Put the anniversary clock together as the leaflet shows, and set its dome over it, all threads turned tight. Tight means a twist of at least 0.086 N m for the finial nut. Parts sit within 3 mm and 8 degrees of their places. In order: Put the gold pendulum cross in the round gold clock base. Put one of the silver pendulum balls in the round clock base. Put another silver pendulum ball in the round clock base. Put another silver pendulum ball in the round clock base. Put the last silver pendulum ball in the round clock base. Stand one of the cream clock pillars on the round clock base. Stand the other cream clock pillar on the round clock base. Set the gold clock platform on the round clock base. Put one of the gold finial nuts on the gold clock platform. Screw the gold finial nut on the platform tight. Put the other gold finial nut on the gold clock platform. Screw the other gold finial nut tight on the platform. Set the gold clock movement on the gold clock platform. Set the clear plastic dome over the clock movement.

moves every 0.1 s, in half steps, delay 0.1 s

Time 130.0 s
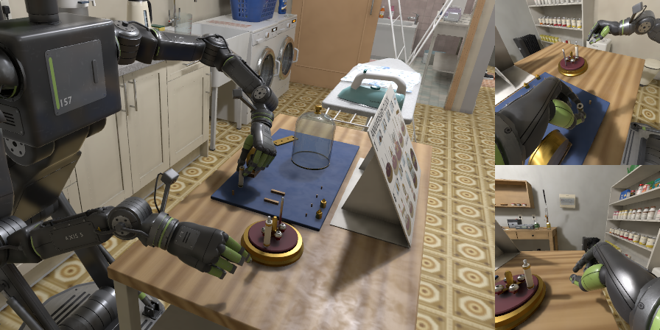C529 R507632398573565523560455434000t515537624i516557626m506544575r490540566l479539559e385638408 L506635489453584471454505589006t515468624i515438625m506457574r490460566l478461559e476576584

Lt500496500i501505500
Lt500498499i500503499
Lt501493497i501507497m500500498r500500499l501500499
Lt501487495i502512495m500500497r500500497l501500497
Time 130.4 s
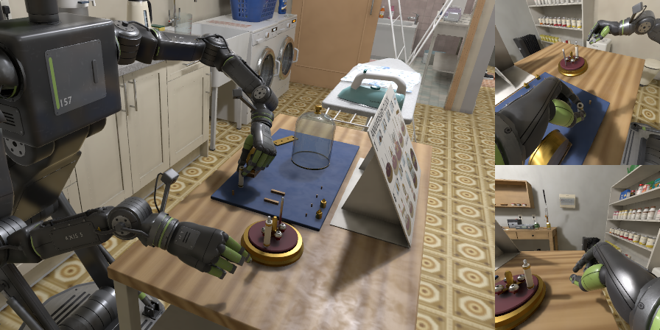C529 R507631398573565523560455434000t515537624i516557626m506544575r490540566l479539559e385638408 L506635489453584471454505589003t515467625i516441626m506457574r490460566l478461559e476576584

Lt501485495i502513495
Lt501486496i502512496m500500497r500500497
Lt501487496m500500497r500500497l500500498
Lm500500497l500500498
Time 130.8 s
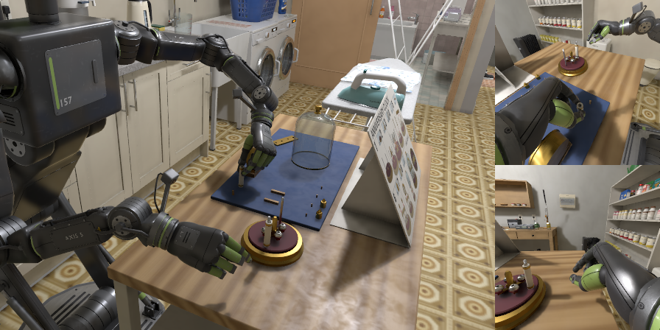C529 R507631398573565523560455434000t515537624i516557626m506544575r490540566l479539559e385638408 L506635489453584471454505589001t515465624i516443625m506457571r490460563l479461557e476576584

Lm500500497r500500497l500499498
Lm500500497r500500497l501499498
L497486499
L497464499m500500497r500499497l500499498
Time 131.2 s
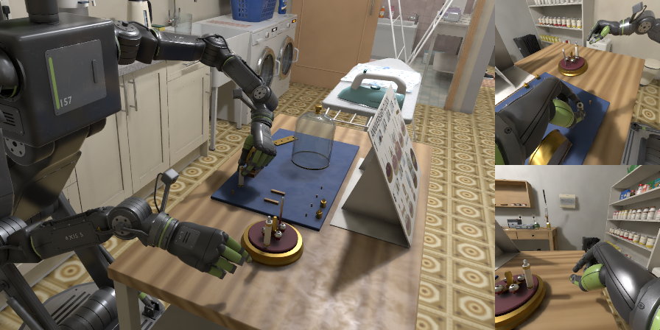C529 R507632398573565523560455434000t515537624i516557626m506544575r490540566l479539559e385638408 L506635489453584471454504589001t515465624i516442625m506456567r490460559l479460554e476576584

L501440490500498500500
L509420476502494499500
L517414458502490499500m500499498r499499499l500499499
L524418439501486502500e532472465
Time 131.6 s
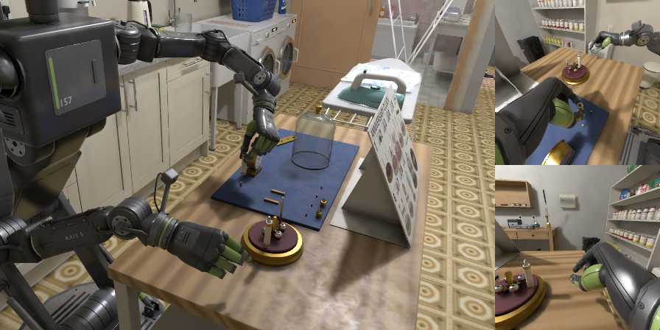C529 R507631398573565523560455434000t515537624i516557626m506544575r490540566l479539559e385638408 L508621486455584470451504587001t515465624i516442625m506456565r490459557l479459552e477573584

L531430426501482502500
L534438420500480500500r500498499
L534446417500480500500
L538452415499480498500
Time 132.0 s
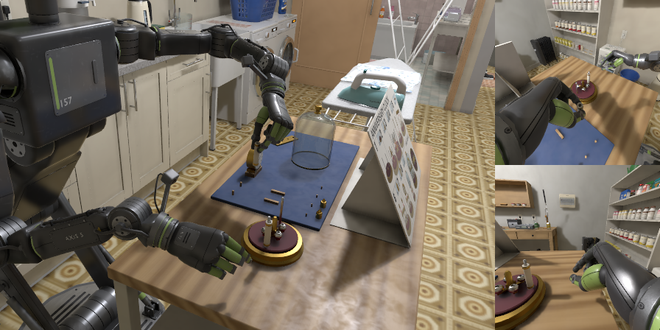C529 R507632398573565522560455434000t515537624i516557626m506544575r490540566l479539559e385638408 L515607470458584465440503580001t515465624i516442625m506455563r490458556l478458551e484567575

L539460412501482497500
L538468408502482499500e535472414
L537488413500484500500e527478419
L532514425499488498500
